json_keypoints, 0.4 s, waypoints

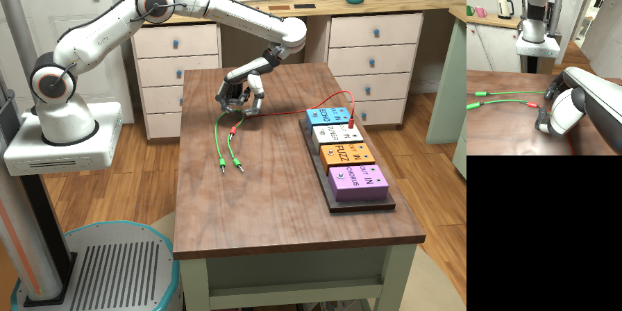R 561 35 906, -15 -39 -91, -93 37 0, 11, tips 24 43 155, 25 90 157, 9 61 105, -14 57 94, -30 55 84. Camera 492 -1195 1605, 3 82 -57, 100 -6 -3
{"arm": {"points": [579.0, 82.3, 1014.8, 575.4, 29.5, 906.0, 546.3, 41.0, 905.9], "thumb": [24.1, 43.2, 154.6], "index": [24.6, 90.5, 156.7], "middle": [8.6, 61.3, 104.9], "ring": [-14.1, 56.7, 94.0], "little": [-30.1, 55.3, 84.4]}}

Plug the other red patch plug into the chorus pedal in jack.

{"arm": {"points": [555.7, 51.0, 996.6, 558.5, 7.8, 883.6, 528.4, 17.3, 883.6], "thumb": [24.2, 42.5, 154.9], "index": [24.1, 90.2, 156.5], "middle": [8.5, 61.5, 105.3], "ring": [-14.2, 57.2, 93.7], "little": [-29.6, 55.3, 84.4]}}
